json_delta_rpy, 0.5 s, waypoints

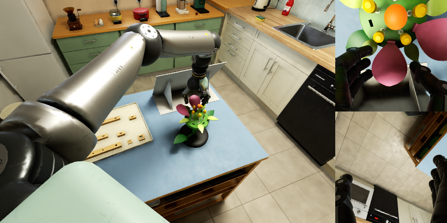R 464 -377 541, 0 0 -100, 0 100 0, 126, tips 0 -75 145, 23 74 147, 0 74 147, -23 74 147. L 688 258 204, -1 -1 -100, -64 77 0, 64, tips 0 40 145, 23 -38 147, 0 -42 147, -23 -38 147. Base. Head 34 48. Camera 122 43 777, 56 37 -74, 55 -83 0

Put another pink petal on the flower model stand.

{"right": {"position": {"x": 0.0, "y": -0.1, "z": 0.0}, "rotation": {"roll": 0.0, "pitch": -0.1, "yaw": 0.0}}, "left": {"position": {"x": -3.7, "y": 5.3, "z": 27.8}, "grip": 0.52, "thumb": {"thumb_x": 0.0, "thumb_y": 0.9, "thumb_z": 0.0}, "index": {"index_x": 0.0, "index_y": -1.5, "index_z": 0.0}, "middle": {"middle_x": 0.0, "middle_y": 0.3, "middle_z": -1.0}, "ring": {"ring_x": 0.0, "ring_y": -1.5, "ring_z": 0.0}}, "head": {"pan": 0.1, "tilt": 0.0}}
